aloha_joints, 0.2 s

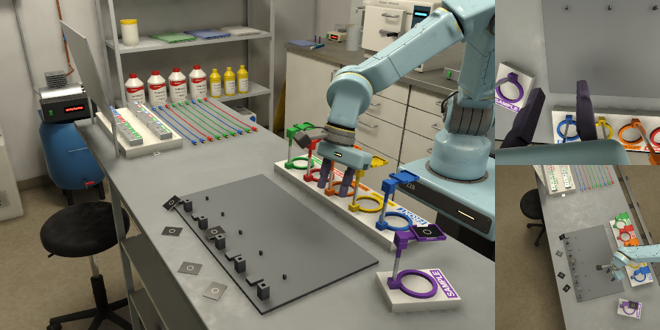R joints -41 37 -50 104 39 48 118, 610 69 180, 32 7 -94, 23 -97 0, 41. Torso joints 579. Base. Camera 1141 680 612, -45 -78 -44, -87 50 -1
[-0.713, 0.651, -0.876, 1.814, 0.686, 0.837, 2.067, 0.57, 0.579, 0.000, 0.000, 0.000]

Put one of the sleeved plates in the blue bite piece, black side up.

[-0.527, 0.752, -0.724, 1.641, 0.825, 0.803, 1.885, 0.57, 0.579, 0.000, 0.000, 0.000]
